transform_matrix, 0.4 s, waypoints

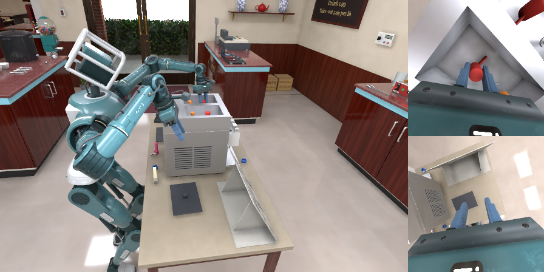R 401 -310 498, 42 -4 -91, -8 -100 1, 39. L 563 266 365, 11 -19 -97, -86 -51 1, 27. Base. Camera 374 -1060 944, 13 85 -52, 99 -13 3
right matrix: 0.905 -0.081 0.418 0.401 -0.070 -0.997 -0.042 -0.310 0.420 0.008 -0.907 0.498; gripper: 0.039
left matrix: 0.500 -0.859 0.109 0.563 -0.837 -0.511 -0.195 0.266 0.223 0.006 -0.975 0.365; gripper: 0.027
base: 0.000 0.000 0.000

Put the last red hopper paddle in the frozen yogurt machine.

left matrix: 0.499 -0.860 0.110 0.563 -0.838 -0.511 -0.193 0.267 0.222 0.004 -0.975 0.365; gripper: 0.041
